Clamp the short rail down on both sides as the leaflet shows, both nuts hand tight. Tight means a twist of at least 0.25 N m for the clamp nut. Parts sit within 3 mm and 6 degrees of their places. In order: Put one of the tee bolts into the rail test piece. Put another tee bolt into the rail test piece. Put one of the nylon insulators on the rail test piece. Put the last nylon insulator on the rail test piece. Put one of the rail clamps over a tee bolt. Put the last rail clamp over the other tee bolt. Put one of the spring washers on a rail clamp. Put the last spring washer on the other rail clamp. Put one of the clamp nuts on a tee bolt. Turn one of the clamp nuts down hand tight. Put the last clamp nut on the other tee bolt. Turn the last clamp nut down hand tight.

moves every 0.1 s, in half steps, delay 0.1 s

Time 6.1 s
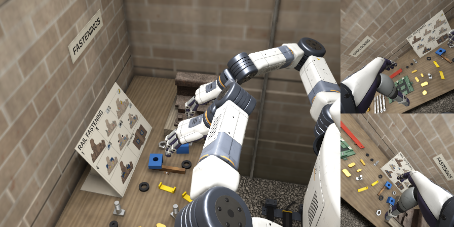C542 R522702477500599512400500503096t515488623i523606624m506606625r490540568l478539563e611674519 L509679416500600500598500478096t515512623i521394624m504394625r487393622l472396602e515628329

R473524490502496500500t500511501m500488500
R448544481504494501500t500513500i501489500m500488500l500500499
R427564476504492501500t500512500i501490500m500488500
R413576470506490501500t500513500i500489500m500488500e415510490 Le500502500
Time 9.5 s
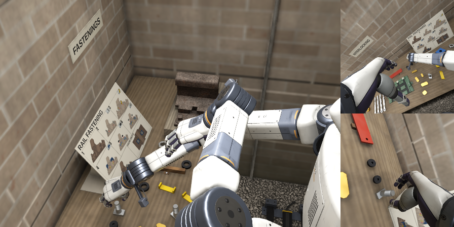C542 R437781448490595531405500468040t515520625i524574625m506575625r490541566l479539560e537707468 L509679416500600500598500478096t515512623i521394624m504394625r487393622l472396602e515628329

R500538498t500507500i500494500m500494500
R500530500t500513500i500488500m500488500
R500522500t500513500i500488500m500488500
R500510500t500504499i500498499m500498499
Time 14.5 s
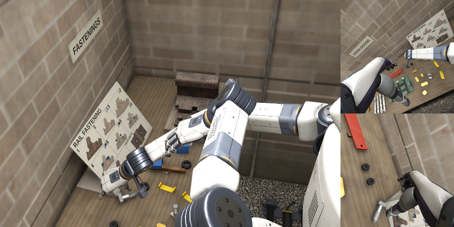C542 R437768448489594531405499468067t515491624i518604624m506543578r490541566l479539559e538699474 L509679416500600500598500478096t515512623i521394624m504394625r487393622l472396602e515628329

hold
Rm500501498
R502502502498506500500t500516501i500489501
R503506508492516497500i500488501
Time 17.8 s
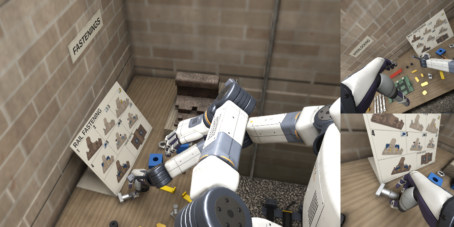C542 R448795470461591485462499593025t515519625i515574626m506543574r490540566l479539559e551722476 L509679416500600500598500478096t515512623i521394624m504394625r487393622l472396602e515628329

R500522500t500513500i500487500
Rt500504499i500495499r500500499
R500504502t500508497i501492497m500500498r500500498l500500499
Rt501514496i502486495m500500497r500500497l500500497
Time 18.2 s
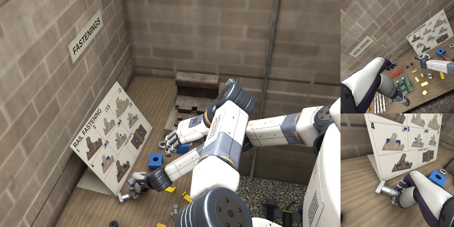C542 R448800470461591485462499593009t515529624i515563626m506543574r490540566l479539559e550724473 L509679416500600500598500478096t515512623i521394624m504394625r487393622l472396602e515628329

Rt501517495i502485495m500500497r500500497
Rm500500497r500500497l501501497
Ri503485495m500500497r500500497
Rm500500497r500500497l501501498
Rm500500497r500500497l500500498
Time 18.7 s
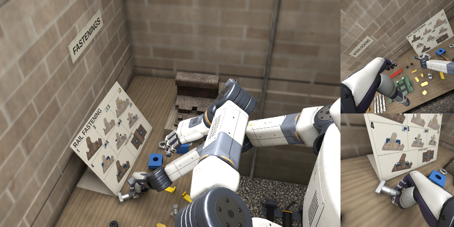C542 R448800470461591485463499593007t516531624i516562625m506544570r490540562l479540555e550724473 L509679416500600500598500478096t515512623i521394624m504394625r487393622l472396602e515628329

hold
R504494501m500500497r500501497l500500498
R510484503
R517474506m500500497l500501498
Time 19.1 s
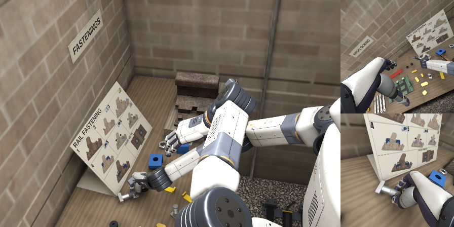C542 R448800470461591485463499593006t516531624i517562625m506544567r490541558l479540553e550724473 L509679416500600500598500478096t515512623i521394624m504394625r487393622l472396602e515628329

R525472510
R527472512m500501498r500501499l500501499
R525472512
R511474506501500496500
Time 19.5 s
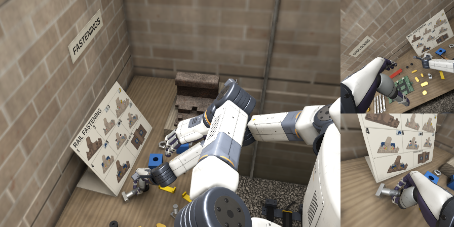C542 R453795472461591486463499593006t515531624i517562625m506544564r490541557l478541551e555723481 L509679417500600500598500478096t515512623i521394624m504394625r487393622l472396602e515628329

R496480497506500487500
R481482491512500473500t504515495r499501499
R475484488515500462500
R472486486518500458500
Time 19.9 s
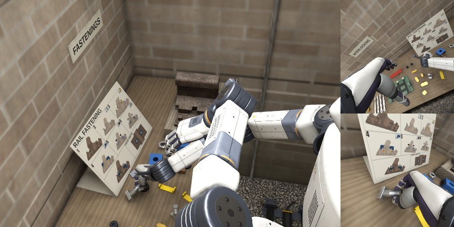C542 R453791472470595489463499593006t514532624i517562625m506545563r490542556l478542551e552720480 L509679417500600500598500478096t515512623i521394624m504394625r487393622l472396602e515628329

R472490486518500460500
R473492488515500464500
R479494491512500469500
R489496494509500481500
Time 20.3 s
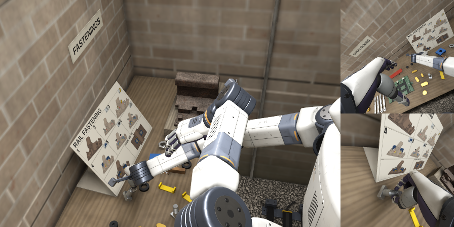C542 R449789470498600500462499593006t516532624i517561625m506545563r490543556l478542551e538714460 L509679416500600500598500478096t515512623i521394624m504394625r487393622l472396602e515628329

R496498499505500491500
R501500504
hold
hold
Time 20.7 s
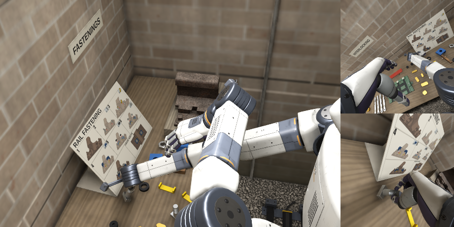C542 R448789469508600504462499592006t516532624i517561625m506545563r490543556l478542551e532710443 L509679416500600500598500478096t515512623i521394624m504394625r487393622l472396602e515628329

hold
hold
hold
R492498497497500506500
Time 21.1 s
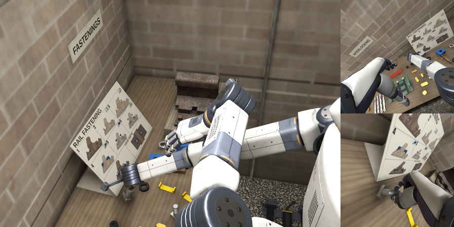C542 R448789470508600504462499593006t516532624i517561625m506545563r490543556l478542551e532710443 L509679417500600500598500478096t515512623i521394624m504394625r487393622l472396602e515628329

R486496496494500511500t502513496i501487496
R483498494494500515500t502512496i501488496
R481498493494500515500t501511497i501489497
R479500491494500515500
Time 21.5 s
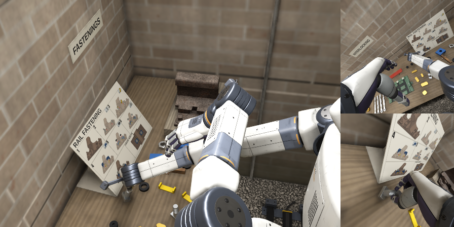C542 R446788469503600502462499593006t517532624i516562625m506545563r490543556l478542551e533711448 L509679416500600500598500478096t515512623i521394624m504394625r487393622l472396602e515628329

R483502492494500515500i501490497
R487502492494500511500
R492504497495500507500t500510497
hold
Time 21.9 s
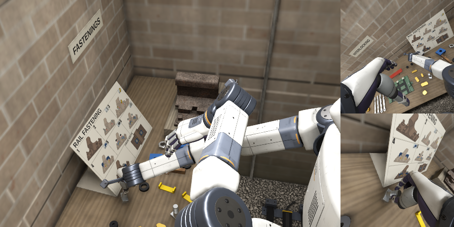C542 R441788467491600498462499593006t517532624i515562625m506545563r490543556l478542551e534712450 L509679416500600500598500478096t515512623i521394624m504394625r487393622l472396602e515628329

hold
hold
R492504499499500504500
R488504496497500508500t500507498i501493498
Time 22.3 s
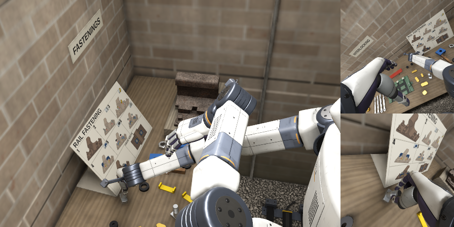C542 R441788466489599496462499593006t516531624i515561625m506545563r490543556l478542551e534712450 L509679416500600500598500478096t515512623i521394624m504394625r487393622l472396602e515628329

R490504497t500503499i500498499
Rt500499500i500501500
Rt500497500i500503500
Rt500495500i500505500
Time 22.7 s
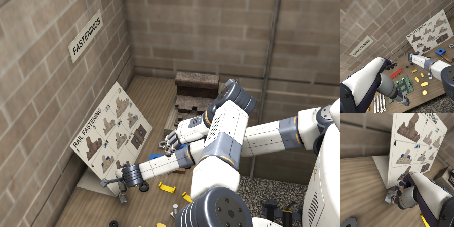C542 R439788466486599495462499593008t516530624i515562625m506545563r490543556l478542551e534712449 L509679416500600500598500478096t515512623i521394624m504394625r487393622l472396602e515628329

Rt499492500i499508500m500498503r500498504l500498504
Rt499494500i500507500m500499507r500499504l500499503
Rt499497500m500498507r500498507l501498506
Rm500500506l501500503
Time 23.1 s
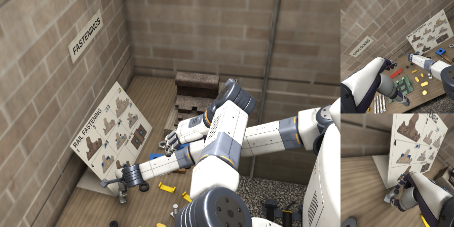C542 R439789466486599495462499593019t516523624i515570625m506543566r490541559l478540553e534713449 L509679417500600500598500478096t515512623i521394624m504394625r487393622l472396602e515628329

Rm500501505r500500504l500500503
Rr500500502l500500502
Rr500500502
hold
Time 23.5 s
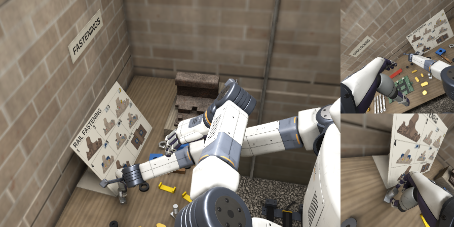C542 R439789466486599495462499593021t515522624i515572625m507544574r490540565l478540558e534712449 L509679416500600500598500478096t515512623i521394624m504394625r487393622l472396602e515628329

Rr500500501l501500501
R500492500
R500478500
R500468502
R500464502e503482539
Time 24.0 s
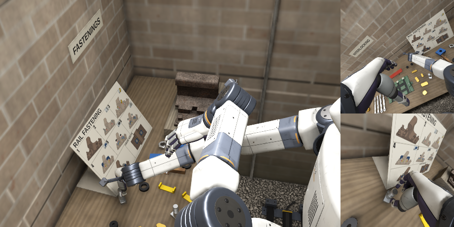C542 R439786466486599495462499593021t515522624i515572625m506544574r490540566l479539559e534712451 L509679416500600500598500478096t515512623i521394624m504394625r487393622l472396602e515628329

R502472502e502486531
R502486500
hold
hold
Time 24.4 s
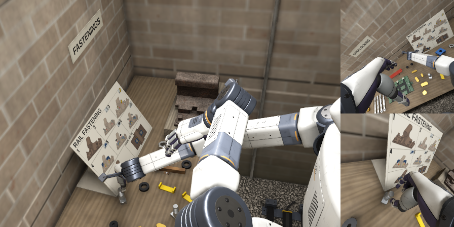C542 R439781466486599495462499593021t515522624i515572625m506544574r490540566l479539559e535710457 L509679417500600500598500478096t515512623i521394624m504394625r487393622l472396602e515628329

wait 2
Rt500497501i500505501m499500504
Rt500486502i501514502m499505523
Rt500476501i504525501m498528544
Rt500474499i506523499m497551543
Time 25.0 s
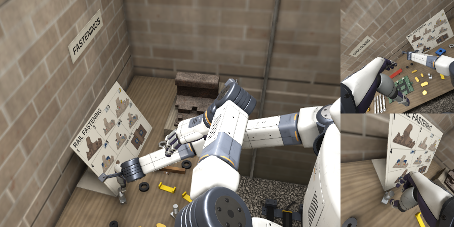C542 R439781466486599495462499593029t515517625i516578626m507544583r490540566l479539559e535710457 L509679416500600500598500478096t515512623i521394624m504394625r487393622l472396602e515628329

Rt500479497i506518497m500550524
Ri505510497m503532505
Ri502505499m503517500
hold
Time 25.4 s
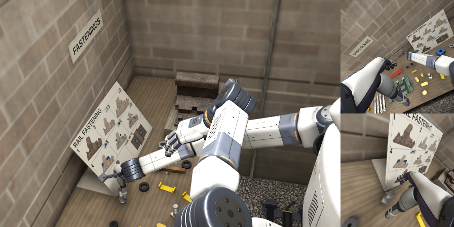C542 R439781466486599495462499593096t515489623i523604624m505598625r490540566l479539559e535710457 L509679416500600500598500478096t515512623i521394624m504394625r487393622l472396602e515628329

R498498500500500502500t500505501i500492501m501492500
R496494499497490504500t500512501i500484501m500488500
R496490499495480507500t500515501i500486501m500488500
R498488500495474509500t500513500i500488500m500488500
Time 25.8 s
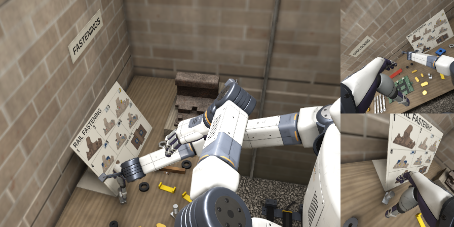C542 R438781465485599494460499592088t515494624i523596625m506597625r490540566l479539559e535710459 L509679416500600500598500478096t515512623i521394624m504394625r487393622l472396602e515628329

R498486498495474509500t500512500i500488500m500488500
R498488498495478505500t500513500i500489500m500488500
R498494498495486503500t500512500i500490500m500489500
R498498498498492502500t500504500i500495500m500495500
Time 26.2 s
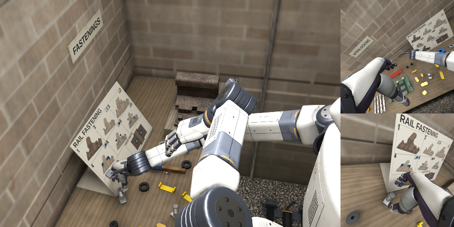C542 R438778465481597488445500583055t515511624i523581625m506582625r490540566l479539559e540711469 L509679417500600500598500478096t515512623i521394624m504394625r487393622l472396602e515628329

R498498498498496502500t500502500i500497500m500496500
Rt500503500
Ri500497500m500498500
Ri500499500
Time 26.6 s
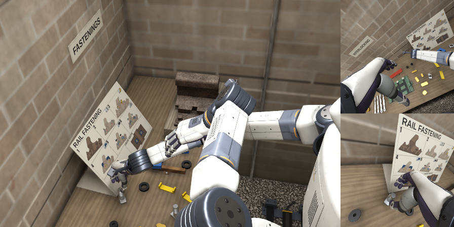C542 R437777465480597486441500581044t515516624i523575625m506575625r490540566l479539559e541711471 L509679416500600500598500478096t515512623i521394624m504394625r487393622l472396602e515628329

hold
hold
R500518502502498500500
R502534502
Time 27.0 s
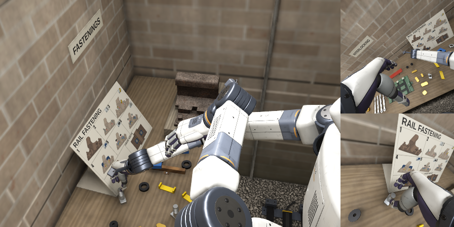C542 R437777465480597485442500581040t515519624i523574626m506574625r490540566l479539559e541711471 L509679416500600500598500478096t515512623i521394624m504394625r487393622l472396602e515628329

R502546500
R500544500
R500542500
R500538500t500506500i500494500m500494500
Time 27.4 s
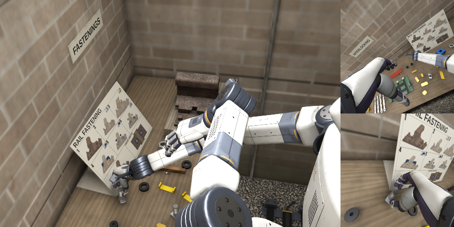C542 R438787465481597486441500581040t515519624i523574626m506574625r490540566l479539559e540714467 L509679417500600500598500478096t515512623i521394624m504394625r487393622l472396602e515628329

R500530498t500512500i500488500m500488500
R500522500t500512500i500487500m500488500
Rt500509500i500494500m500494500
Rt500504500i500496500m500496500
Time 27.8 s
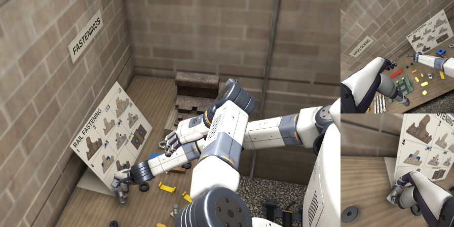C542 R438792465480597486441500581019t515529625i523563626m506564626r490540566l479539559e540717462 L509679416500600500598500478096t515512623i521394624m504394625r487393622l472396602e515628329

Rt500504499i500496499m500497499
R500502500t501514495i499491497m499492496r500500498l500500498
Rt502521492i498488496m499489495r500500497
Rt502517493i498491496m500491496r500500497l501500497
Rt502518494i498490497m500490497r500500497
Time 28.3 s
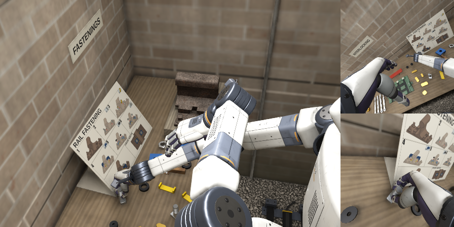C542 R438793465480597486441500581013t515532624i524560625m506561625r490540564l479540558e540717462 L509679416500600500598500478096t515512623i521394624m504394625r487393622l472396602e515628329

Rr500500497l501501498
Rt502521493i498489497m499489496r500500497l500500498
R500490502t501520493m500491496r500500497l500500498
R500472502t501518494i499491497m500492496r500501497l500500498e502484527
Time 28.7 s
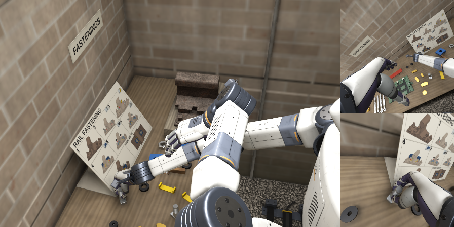C542 R438792465480597486441499581013t515531624i524559625m506560625r490540561l479540555e540717462 L509679416500600500598500478096t515512623i521394624m504394625r487393622l472396602e515628329

R500442502t501516495i499492497m500493497l500501498e504472545
R500412500t501515495i499493497r500501498l500501498
R500394500t501514496m500493497r500501498
R500396498t501513496i498494498m500494497l500501499
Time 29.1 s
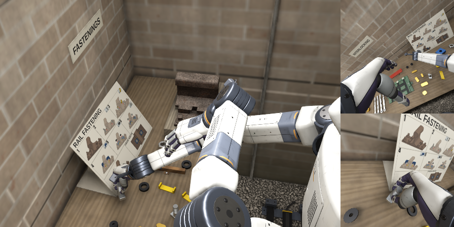C542 R438783465480597486441499581013t515531624i524559625m506560625r490541558l478541552e541712469 L509679417500600500598500478096t515512623i521394624m504394625r487393622l472396602e515628329

R500416498r500501499
R500436500t501515496m499493497r500502499
R500460500
R500480500i499492497
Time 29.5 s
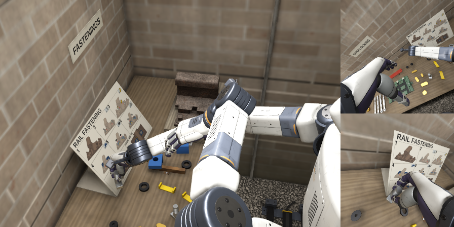C542 R438765465480597486441499581014t515531624i524560625m506561625r490542556l478542551e541706476 L509679416500600500598500478096t515512623i521394624m504394625r487393622l472396602e515628329

Re498492502
hold
Rt502513496i498493498
hold
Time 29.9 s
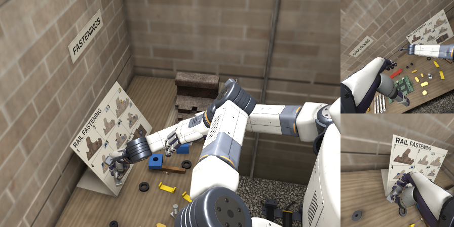C542 R438763465481597486441500581013t515531624i524559625m506561625r490543556l478542551e541704477 L509679417500600500598500478096t515512623i521394624m504394625r487393622l472396602e515628329

B500494502
B500483506
Ri499493498m500494498 B500470511
Rt501512497 B500458515
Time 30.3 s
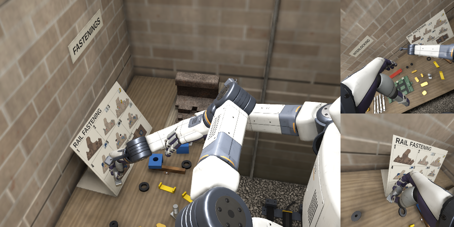C542 R437762465481597486440499580014t515531624i524560626m506561625r490543556l478542551e541704479 L509679417500600500598500479096t515512623i521394624m504394625r487393622l472396602e516628331

R503500510 B499449518
Rt501511497i499494498 B498442520
Rt501510497m500495498 B498437522
Ri499495498 B497434523
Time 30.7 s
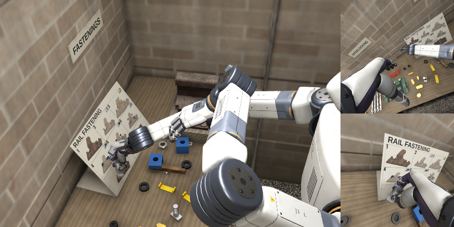C542 R438763476481597485437500578014t515531625i524560626m506561626r490543556l478542551e541704495 L511679431500600500599500483096t515512623i521394624m504394625r487393622l472396602e523628346

Rt501509497 B495435523
Rm500496498 B494438522
Rt501511497m500495498 B494444520
Rt501514496i499494498m500494497 B494451518
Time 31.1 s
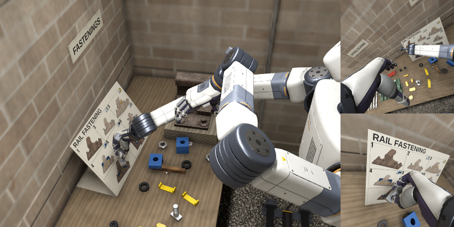C542 R439763493482597484431500572014t515531624i524560625m506561626r490543556l478542551e540704517 L516679454500600500600500491096t515512623i521394624m504394625r487393622l472396602e533628367

Rt501515496i498493498m500493497 B494460515
B495470511
B497482507
Rt501514496 B499493503
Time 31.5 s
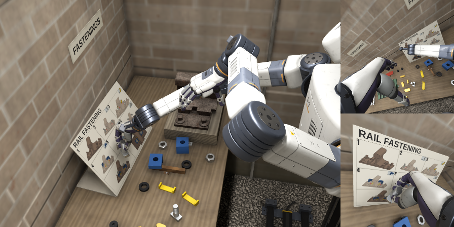C542 R440763501483597483428500569014t515531624i524560626m506561626r490543556l478542551e540704531 L519679466500600500600500495096t515512623i521394624m504394625r487393622l472396602e540628381

Rt501513496
Rt501512496m500494497
Rt501511497i499493498
Ri499494498
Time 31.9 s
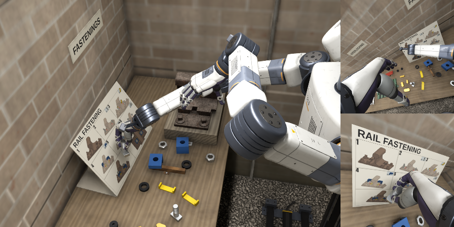C542 R440763502483597483427500569014t515531624i523560626m506561625r490543556l478542551e540704532 L519679467500600500600500496096t515512623i521394624m504394625r487393622l472396602e541628382

Rt501512497
hold
hold
hold
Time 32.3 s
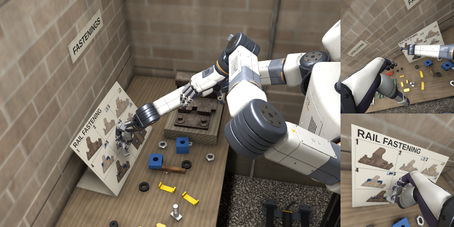C542 R440763503483597483428500569014t515531625i524560626m506560625r490543556l478542551e540704532 L519679468500600500600500496096t515512623i521394624m504394625r487393622l472396602e541628382

R514486516500496500500
R527472538500492500500
R545456569500488500500
R559444585500486500500
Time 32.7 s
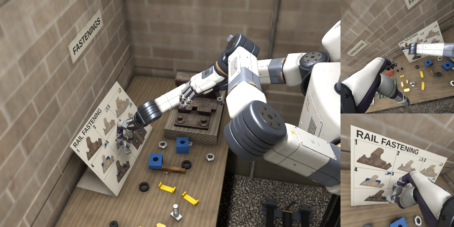C542 R442761504484597483426499568014t515531625i524560626m506561625r490543556l478542551e542704538 L519679467500600500600500496096t515512623i521394624m504394625r487393622l472396602e541628382

R567438596500482500500t501511497m500495498e567466614
R568436594498480500500e576462608
R567434596498482500500e583460598
R567434596500482500500e583464584
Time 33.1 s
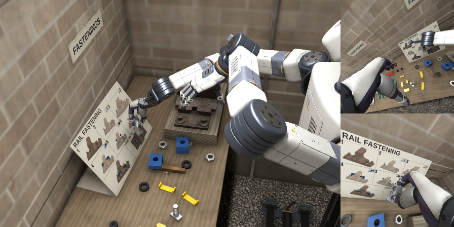C542 R456749524486597481418499558014t515531625i524560626m506561625r490543556l478542551e556698560 L519679467500600500600500496096t515512623i521394624m504394625r487393622l472396602e541628382

R567436596500480498500e587460575
R567440596500480498500e588462565
R567442598498482500500e591462557
R569444598498482500500e594464549
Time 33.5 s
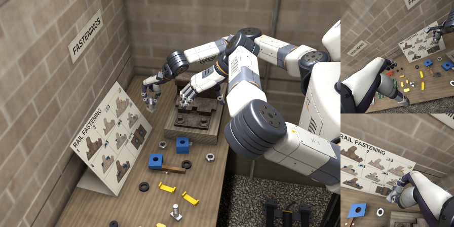C542 R468737541488597479412500548014t515531625i524560626m506561625r490543556l478542551e574690576 L519679467500600500600500496096t515512623i521394624m504394625r487393622l472396602e541628382

R571446601500480500500
R572452603500480500500
R572460603500480498500
R574468605500480498500
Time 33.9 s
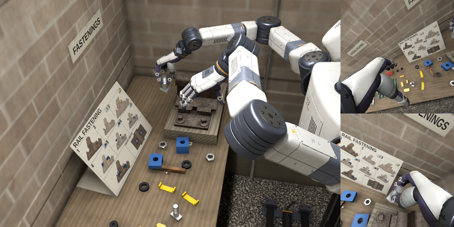C542 R485725564491597478406499534014t515531625i524560626m506561625r490543556l478542551e593683584 L519679467500600500600500496096t515512623i521394624m504394625r487393622l472396602e541628382

R574478605500478500500
R574488607500478500500
R574502605500478500500
R574518605500480500500
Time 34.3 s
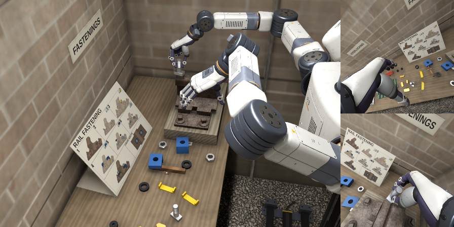C542 R500721585495597477402500520014t515531625i524560626m506561625r490543556l478542551e609678587 L519679467500600500600500496096t515512623i521394624m504394625r487393622l472396602e541628382

R571540601500480500500
R564560592500482498500
R556580578500484498500
R547596567500486500500
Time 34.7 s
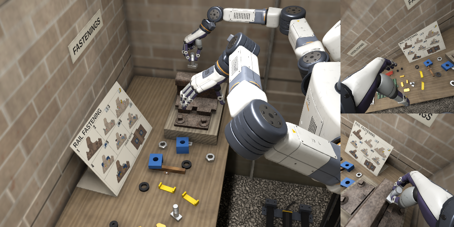C542 R514727604498597476400500508014t515531625i524560626m506561625r490543556l478542551e615676587 L519679467500600500600500496096t515512623i521394624m504394625r487393622l472396602e541628382

R537606554500488500500
R529608540500492500500
R520594527502494500500
R514574516502496500500
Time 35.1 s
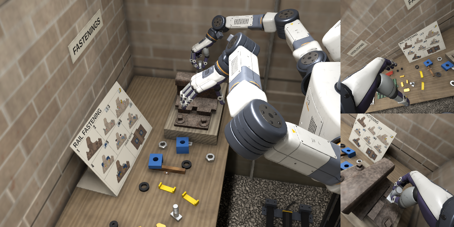C542 R524750618501597475400500498014t515531625i524560626m506561625r490543556l478542551e611681587 L519679467500600500600500496096t515512623i521394624m504394625r487393622l472396602e541628382

R507548507
R503528505
R502514502
R502508500
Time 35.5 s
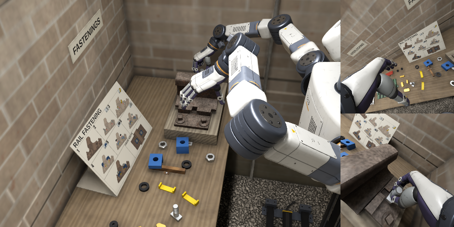C542 R526761620501597476400500496014t515531625i524560626m506561625r490543556l478542551e606686587 L519679467500600500600500496096t515512623i521394624m504394625r487393622l472396602e541628382

hold
hold
hold
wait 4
R500512502502510500500
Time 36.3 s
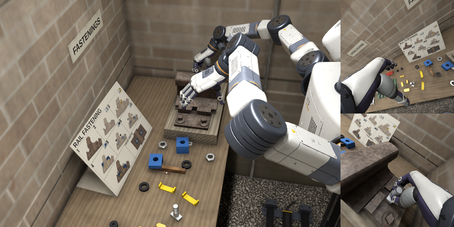C542 R526763621501597476400500496014t515531625i524560626m506561625r490543556l478542551e606686586 L519679467500600500600500496096t515512623i521394624m504394625r487393622l472396602e541628382

R497528504504520501500
R500536502504522501500
R500532502504520501500
R499518496502512500500
